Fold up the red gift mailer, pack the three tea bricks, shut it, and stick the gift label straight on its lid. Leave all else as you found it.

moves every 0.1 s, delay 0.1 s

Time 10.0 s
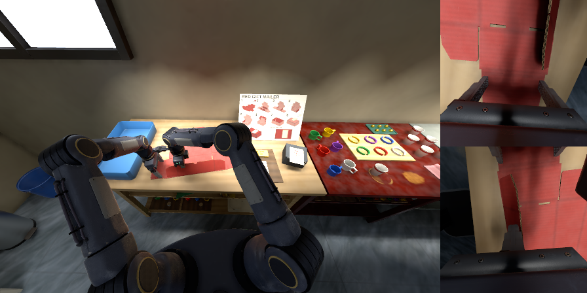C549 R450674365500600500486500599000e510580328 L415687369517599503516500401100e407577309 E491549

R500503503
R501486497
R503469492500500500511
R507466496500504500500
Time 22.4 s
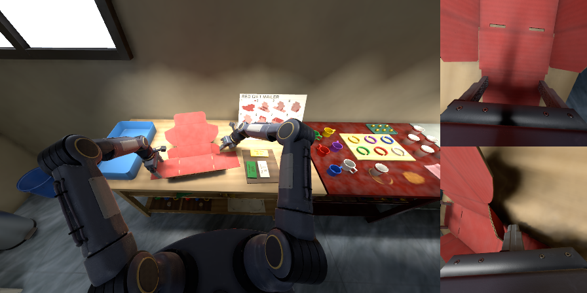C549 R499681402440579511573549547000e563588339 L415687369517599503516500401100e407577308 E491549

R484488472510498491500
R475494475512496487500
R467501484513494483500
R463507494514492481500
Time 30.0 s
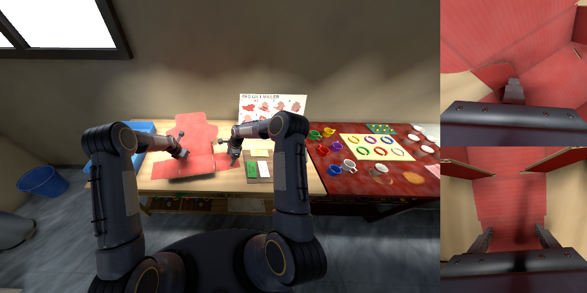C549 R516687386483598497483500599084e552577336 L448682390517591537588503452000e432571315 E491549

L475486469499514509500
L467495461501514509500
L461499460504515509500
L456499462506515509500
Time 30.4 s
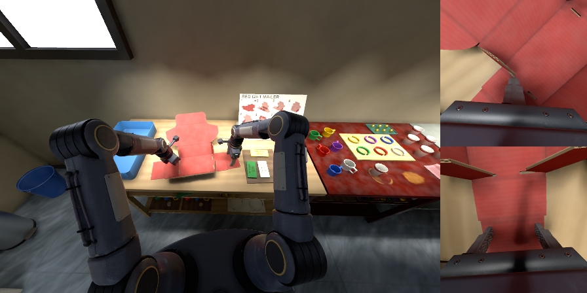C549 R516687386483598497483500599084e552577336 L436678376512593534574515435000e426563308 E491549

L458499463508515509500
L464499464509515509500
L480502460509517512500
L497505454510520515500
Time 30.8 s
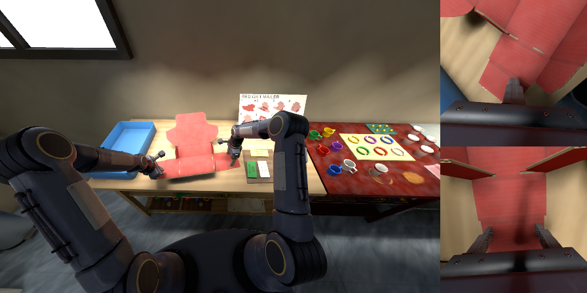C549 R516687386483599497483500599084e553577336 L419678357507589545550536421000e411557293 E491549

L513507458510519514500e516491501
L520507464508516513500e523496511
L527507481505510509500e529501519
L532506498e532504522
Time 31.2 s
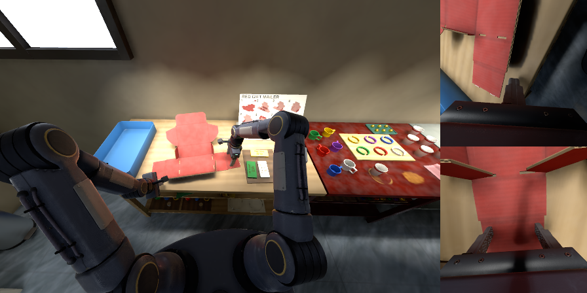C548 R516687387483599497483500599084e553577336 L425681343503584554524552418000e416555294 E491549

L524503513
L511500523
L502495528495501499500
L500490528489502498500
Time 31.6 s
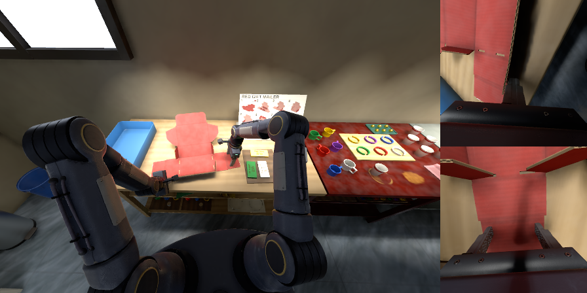C549 R516687386483598497483500599084e552577336 L433682349503584554521552417000e426556301 E491549

L507488531484502497500
L518490531480503497500
L528495524479503497500
L533500516479503496500
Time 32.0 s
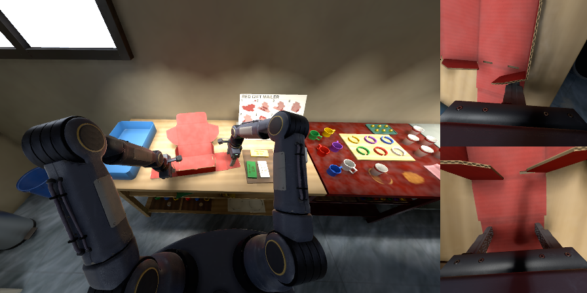C549 R516687387483599497484500599084e553577336 L438678362508595530519528406000e427556301 E491549

L535506502481502496500
L534510491484502497500
L524510487490502498500
L512506490
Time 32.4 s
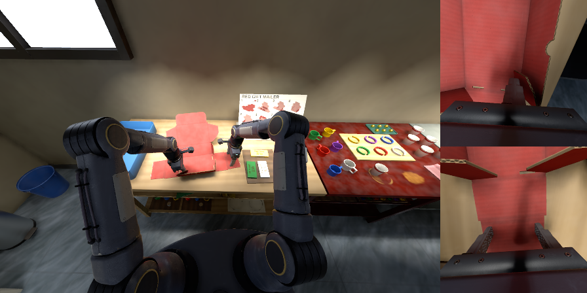C549 R516687386483598497484500599084e552577336 L452680362513599504517502401000e433563309 E491549

L495497500
L478487511
L468487518
L466491520500500499532
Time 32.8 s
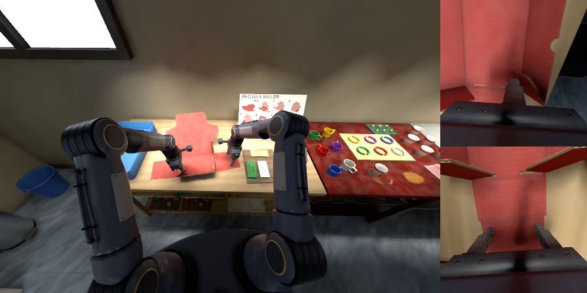C549 R516687386483598497484500599084e552577336 L445677365514599502516500401000e429564309 E491549

L468484518499500505500
L472473513498500512540
L487467509499500512540
L503467505499500507540e518487493
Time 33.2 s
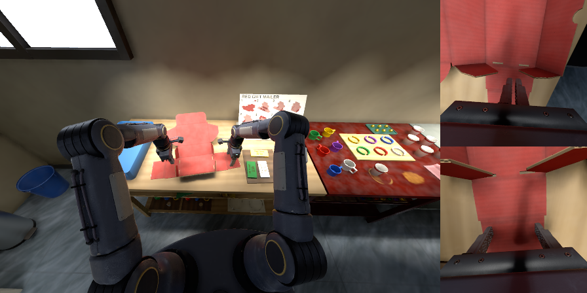C549 R516687386483598497484500599084e553577336 L434668371503600500516500401020e431562308 E491549

L511478505500500503540e515492497
L512493506501500501540
L507501505501500500540
L503501502501500500540
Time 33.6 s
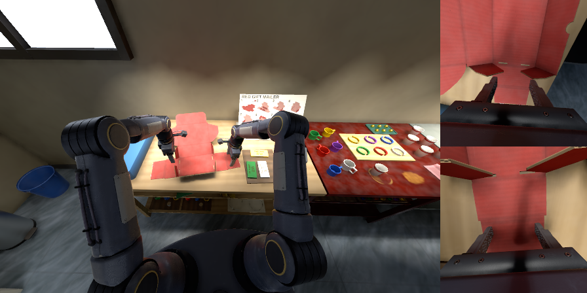C549 R516687386483598497484500599084e552577336 L438662374500600501516501401071e435560308 E491549

L501500500500500500532
hold
hold
hold
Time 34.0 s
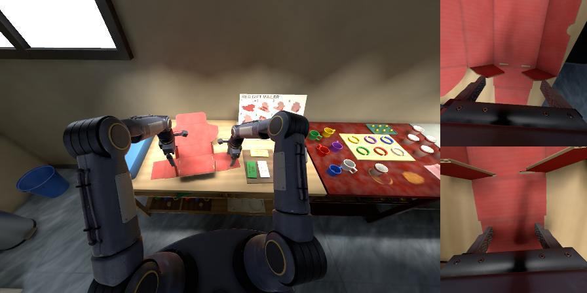C549 R516687386483598497484500599084e552577336 L438662374500600501516501401110e435561308 E491549

hold
hold
L500500499
hold
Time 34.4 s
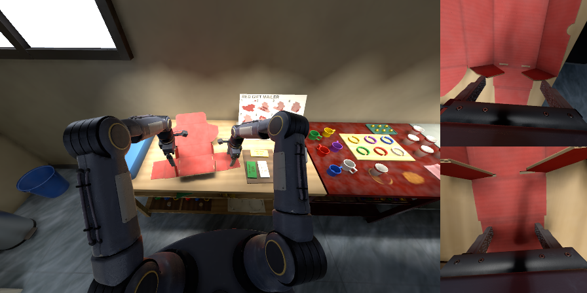C549 R516687386483598497484500599084e552577336 L438662374500600501516501401110e435561308 E491549

hold
L500503500
L500507501
L500511501
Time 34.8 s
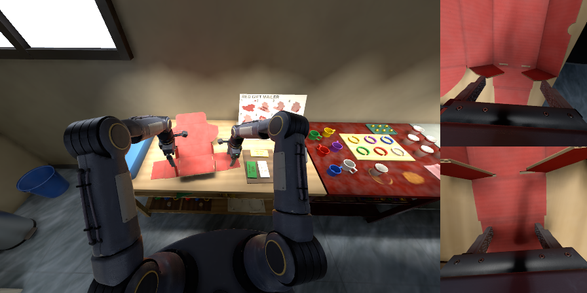C549 R516687386483598497484500599084e552577336 L438664374500600501516501401110e435561308 E491549

L501512501
L501511500
L500509500
L500509499
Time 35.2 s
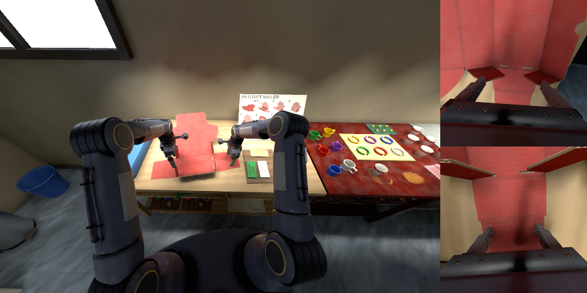C548 R516687387483598497484500599084e552577336 L438667375500600503516503401109e435563310 E491549

hold
hold
hold
R499501497500499500489 L503509497499500500479
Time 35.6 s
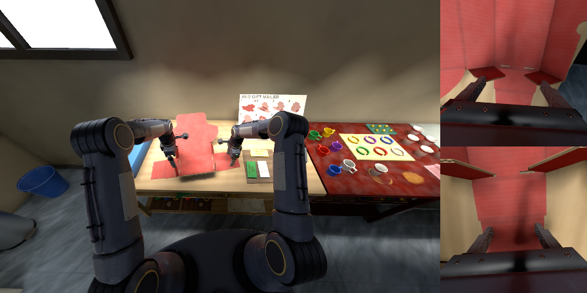C548 R516687387483598497484500599084e552577336 L438667376500600503516503401109e435563311 E491549

R498489496500501500483 L506510498500500500460
R494472495502509499500 L508512496500500500460
R491461495503519497479 L509514494501500500460
R490467494504528495500 L509516494500500500460
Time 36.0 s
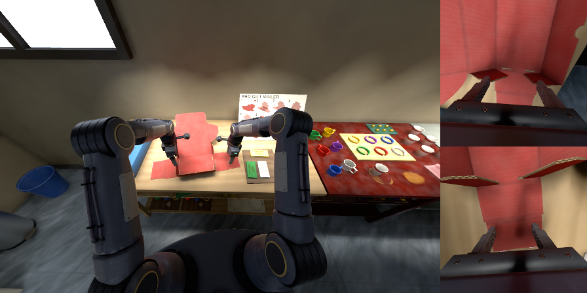C549 R513677385485599501498498600063e550568330 L440668376499600506516506402079e436562310 E491549

R490476494504534494496 L508517495500500500460
R492482494504536494500 L507518496500500500460
R492483493505538494497 L507518497499500500473
R490482492506538495500e457484474
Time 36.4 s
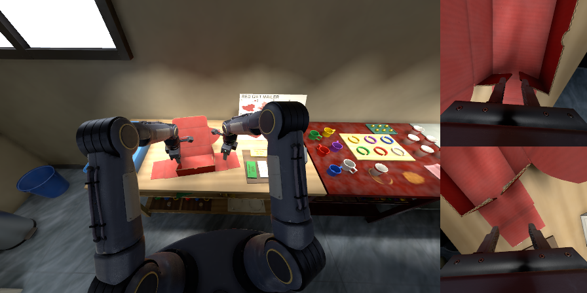C549 R510669383496599512543491590056e539560323 L444672375499600507516507402023e438563310 E491549

R488483490507538498495
R485490488509535505500
R481495488513531512500
R478499487517528516500
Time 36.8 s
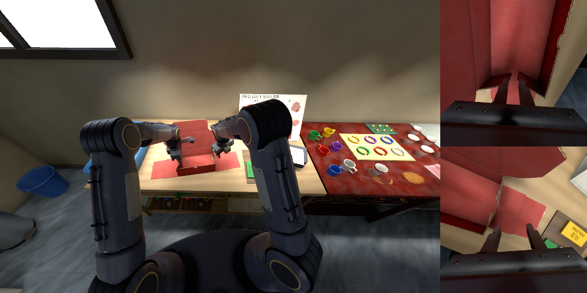C549 R504663378503597524584485552051e524553312 L445672375499600506516506402019e439563311 E491549

R477501487518524518500
R482501489515519515500
R489500493510512510500
R494500496505506506500
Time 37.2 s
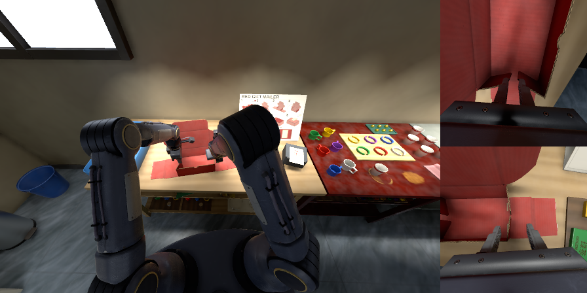C549 R496663374493588547598497520051e514550300 L445672375499600506516506402019e439564311 E491549

hold
hold
R499510505500500500491
R497521511500500500476
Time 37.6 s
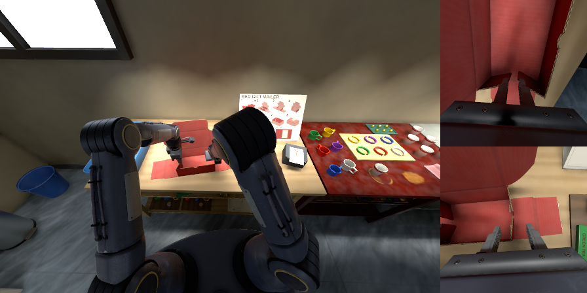C549 R495665374491586550599500516051e511551300 L444672375499600506516506402019e439564312 E491549

R495534518
R494540522500501500500
R494535518
R495523511500500500476
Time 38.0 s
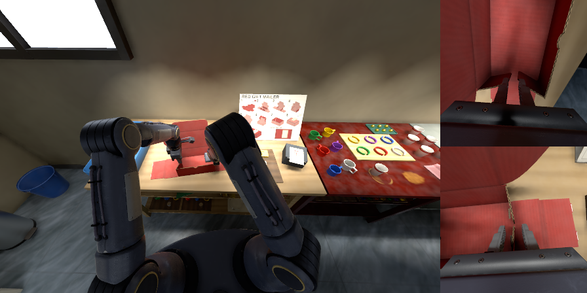C549 R492680382492587549599500515027e505564311 L445672374499600506516506401019e439564311 E491549

R496511505
R496503501501500500487
R495499499
R498499499
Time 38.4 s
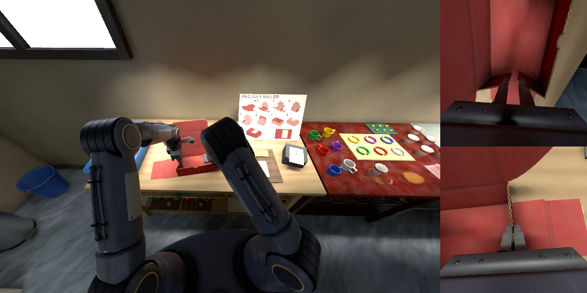C549 R491683384493586550599500515003e503567313 L445672375499600506516506402020e439564311 E491549

hold
hold
hold
R498502499500500497500 L498496499497500499500
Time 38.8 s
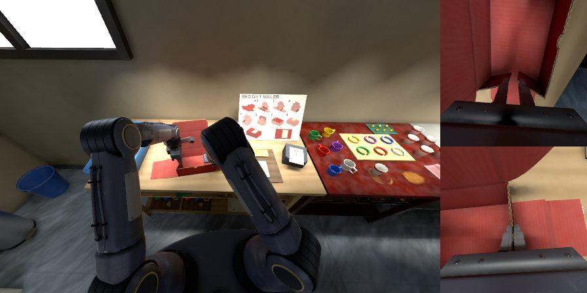C549 R491683384492586550599500515003e503567313 L444672375499600506516506402020e439564311 E491549

R499504499501500495500 L495486498495498499490
R501504499501500495500 L486482497496488499500
L476484496498477499480
L466489496499467499500
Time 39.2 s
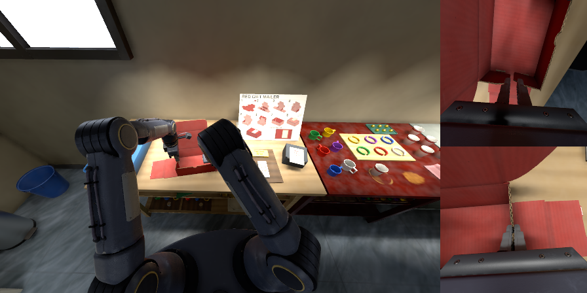C549 R490683384494586550599498516003e501567311 L439666374500600500533500406000e436562309 E491549

L460494495500462500500
L459501494501461501500
L458507495501459502500
L457515495501459503500e500511509
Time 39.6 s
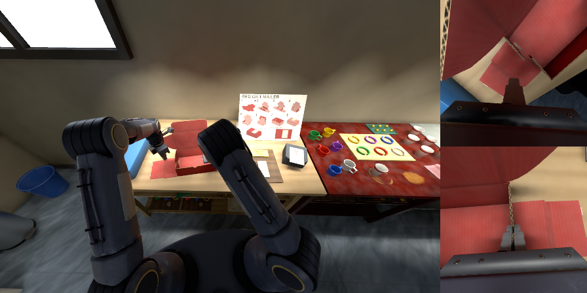C549 R490683384494586550599498516003e501567311 L423666372499600501576501435000e434561308 E491549

L458522496501460505500
L458525496501460505500
L460524496502462505500
L469525496501471504500
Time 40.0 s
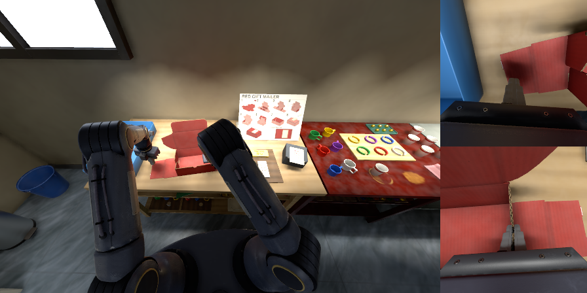C549 R490683384494586550599498516003e501567311 L404675370493600499599507491000e433567313 E491549

L480525497501480503500
L491522498501491502500
L499517499500497501500
L504509500
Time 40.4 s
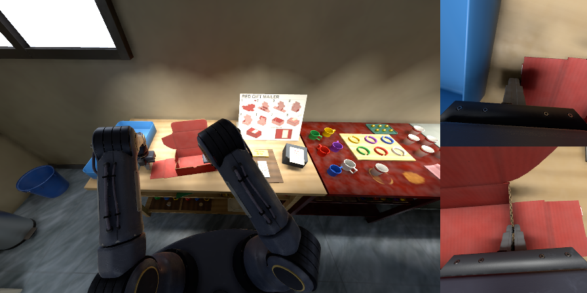C549 R490683384494586550599498516003e501567311 L396686369489599498598511516000e432576318 E491549

L506502501
L508500501
L507499500
L506496500500501498500
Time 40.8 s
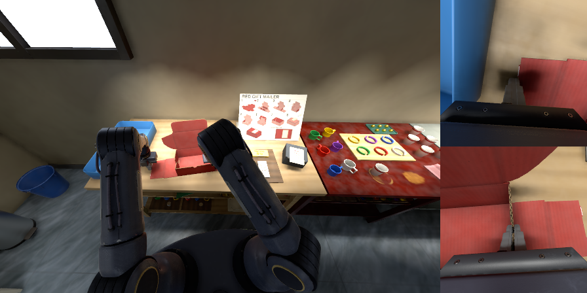C549 R491683384494586550599498516003e501567311 L398687370489599498598511516000e433577319 E491549

L506491500501501497500
L507485500501500496500
L511481501501500495500
L516477502501500494500
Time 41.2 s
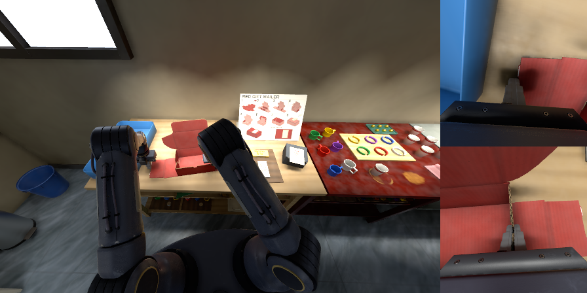C549 R491683384494586550599497516003e502567311 L399683370492600499598508516000e432575317 E491549

L522474503501501493500
L529476504
L536481505500500497500
L542488505
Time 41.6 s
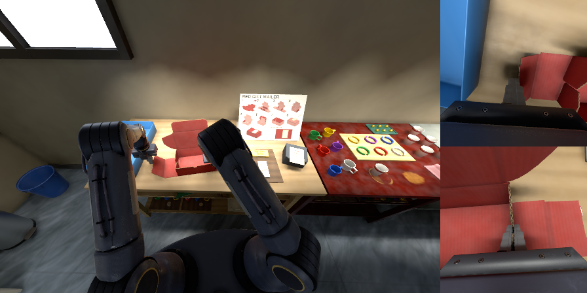C549 R491683384494586550599497516003e502567312 L407672371498600500599502516000e433568314 E491549

L542498506
L537507505
L532512504500501499500
L526515503e515508508
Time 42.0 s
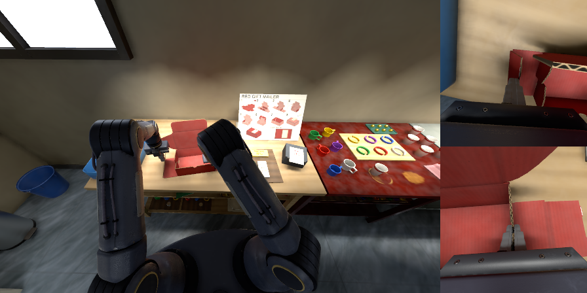C549 R490683384494586550599498516003e501567311 L424672374500600500599500516000e442566314 E491549

L516512502
L491490498
L466470493
L449475490501500498500
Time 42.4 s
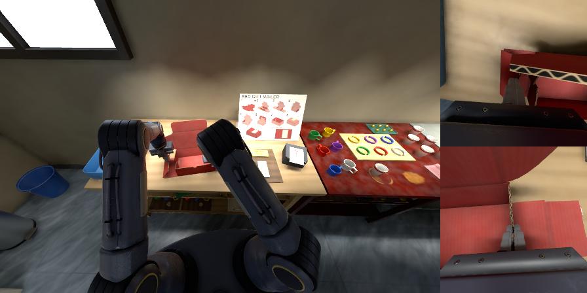C549 R490683384494586550599498516003e501567311 L424671374500600500599500516000e443567314 E491549

L446495490501500496500
L454517492500500496500
L466532494501500496500
L485542497
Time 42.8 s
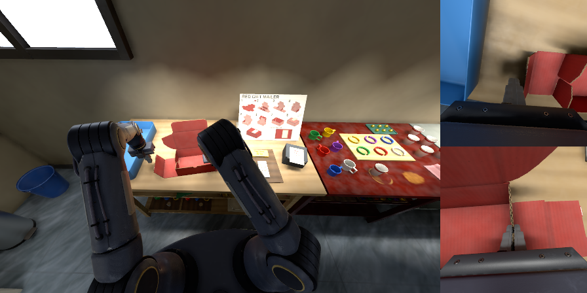C549 R491683384494586550599498516003e501567311 L403672370505600501599495516000e429567311 E491549

L500543499500500499500
L515523502
L522501503500500501517
L524490504500500503500
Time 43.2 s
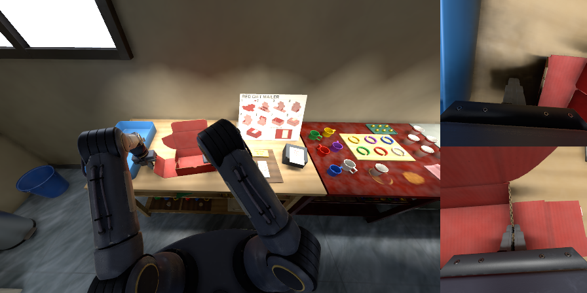C549 R491683383494586550599497516003e501567311 L404685371507600501598493516000e425576316 E491549

L520491502500500504534e523493502
L513498501500500504500
L504505500499500504500
L500509500
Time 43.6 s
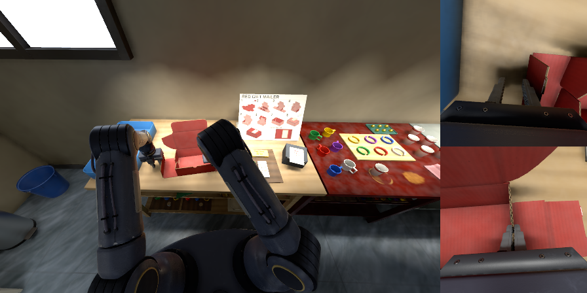C549 R490683384494586550599497516003e501567311 L411683372502600500599498516034e433573317 E491549

L500510499500500501500
L500507499
hold
hold
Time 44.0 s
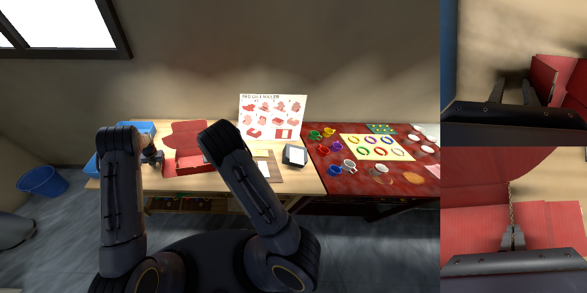C549 R490683384494586550599497516003e501567311 L410687372500600500599500516034e434575318 E491549

L501499499
hold
L502500501
L502500503
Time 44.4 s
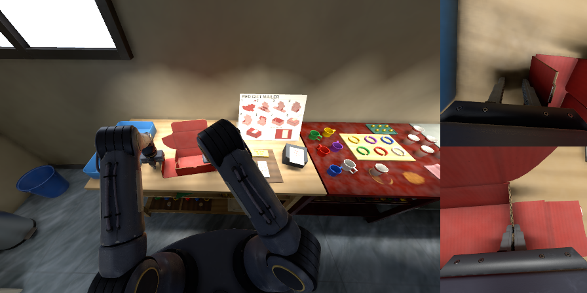C549 R490683384494586550599497516003e501567311 L411687372500600500599500516034e434575318 E491549

L503500502
L504499501
L504494500
L505489500501500499500
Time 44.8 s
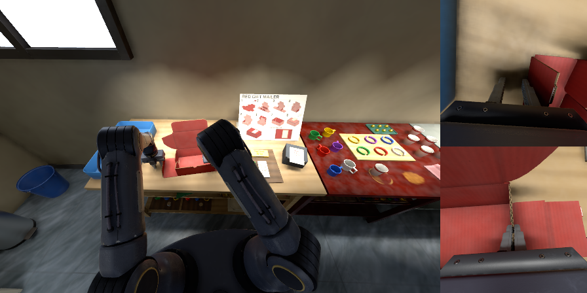C549 R491683384494586550599497516003e501567311 L411686372500600500599500516033e435575318 E491549

L507483501505500496500
L509479502509500492500
L513479503514499485500
L516479504519497477500
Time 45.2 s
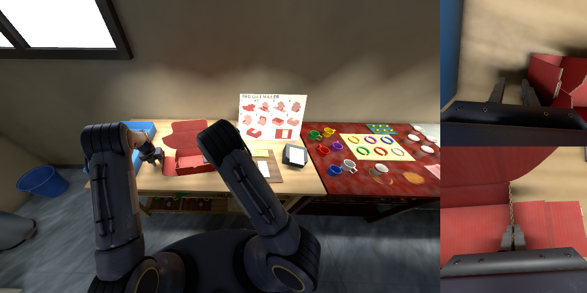C549 R491683384494586550599497516003e501567311 L413679373508599509598491516032e432570315 E491549

L520481505522495472500
L522482506524493470500
L522484506522491472500
L523485506520490475500
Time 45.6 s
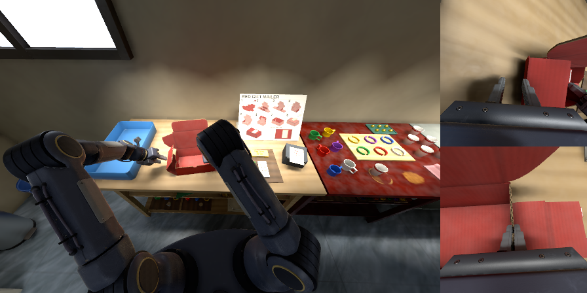C549 R491683384494586550599497516003e501567311 L421672375543580542584448514034e408566300 E491549

L523489505513492483500e466519482
L524494505507495491500e484513494
L528497505503498500500e501502503
L527499504500500508500e514492508
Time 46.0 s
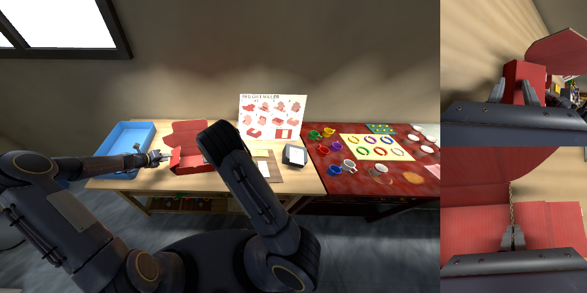C549 R491683384495586550599497515003e501567311 L433668378551562559571430511034e393573293 E491549

L525501503497501516500e529482514
L521505502496500523500e545475519
L513509501496500526500e559473522
L506511500495500526495e568477522
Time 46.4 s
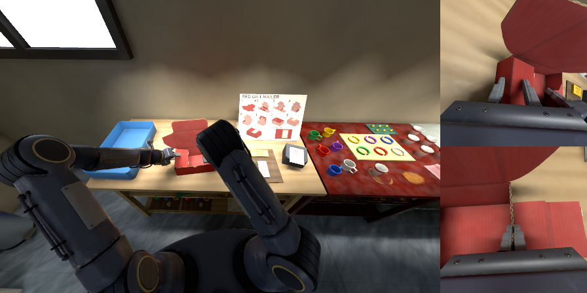C549 R491683384495586551599497515003e501567311 L440669379533576556586452514035e404566298 E491549

L504516499495500525500e574486523
L502520499496500524490
L501521499496500520500
L502521500496501515490
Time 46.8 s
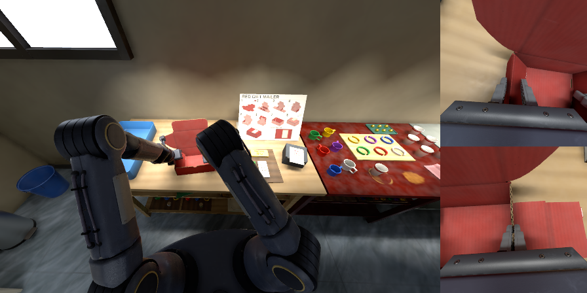C548 R490683384494586551599497516003e501567311 L440674379503585552598487516027e435558306 E491549

L498519500497501509500
L496521499498500504490
L495520498499500501488
L497518498
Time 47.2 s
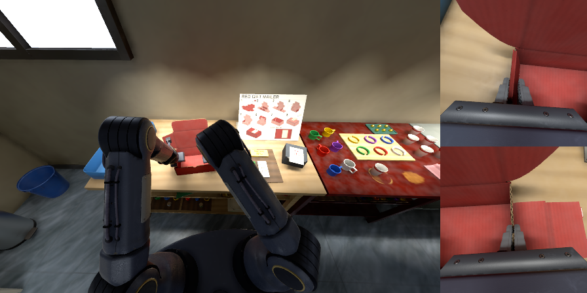C548 R490683384494586551599497516003e500568312 L438679380492586551599500515014e448562311 E491549

L499514498
hold
hold
L501506499498500500496
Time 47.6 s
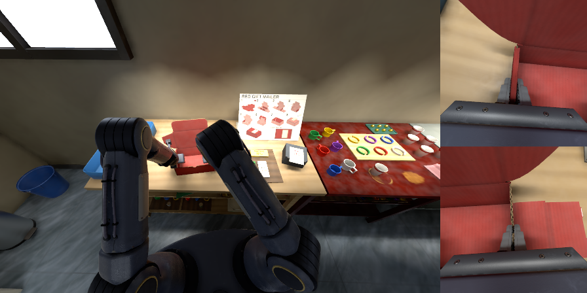C549 R490683384494586551599497516003e500567311 L438681379492586551599500515012e447563311 E491549

hold
L501505499499499500500
hold
hold
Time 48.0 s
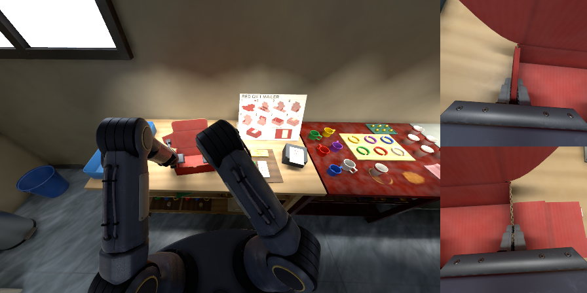C549 R490683384494586551599497516003e500567311 L438682379492586550599500515010e447563312 E491549

hold
hold
L501506499
L501511499
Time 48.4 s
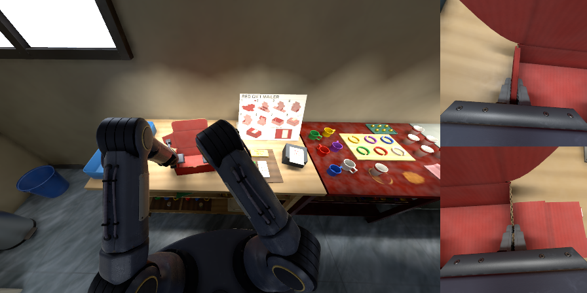C549 R490683384494586551599497516003e500567311 L438682379492586550599500515010e447563312 E491549

L501517498
L501519498
L502519497
L502521497
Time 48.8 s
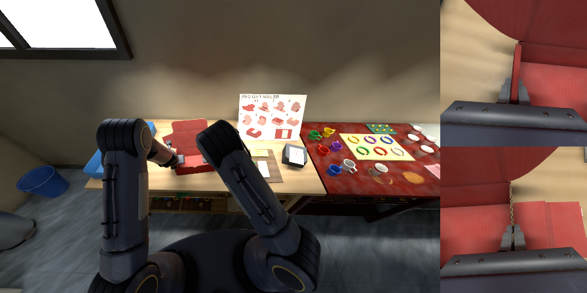C548 R490683384494586551599497516003e500568312 L438684380492586550599500515010e446565313 E491549

L502522497
L502521498
hold
L502520499
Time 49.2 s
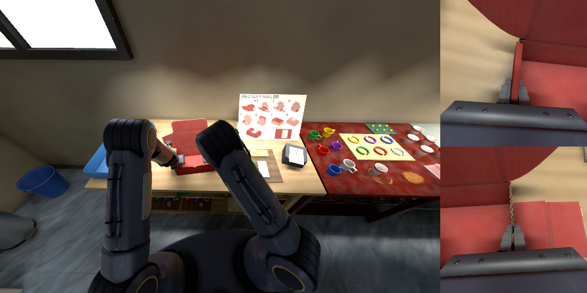C548 R490683385494586551599497516003e500568312 L438685380492587548599500516010e448565314 E491549

hold
L502519499502501500495
L502519499502501500495
L502519499502501501490
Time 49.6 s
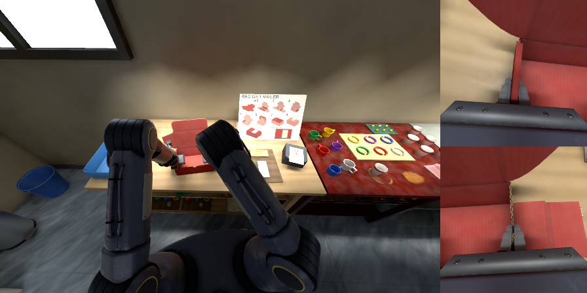C548 R490683384494586551599497516003e500568312 L438685379492588548599500516009e449565314 E491549

hold
hold
hold
hold
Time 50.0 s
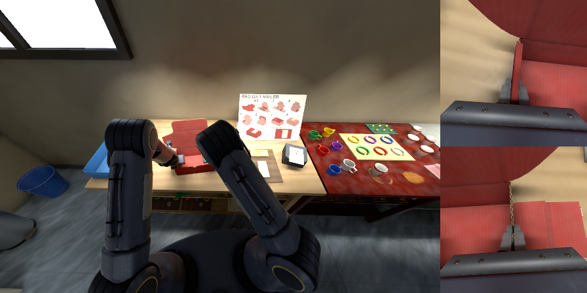C548 R490683385494586551599497516003e500568312 L438685379492588547599500516009e449565314 E491549

hold
L502519499503500501508
L502520499
hold
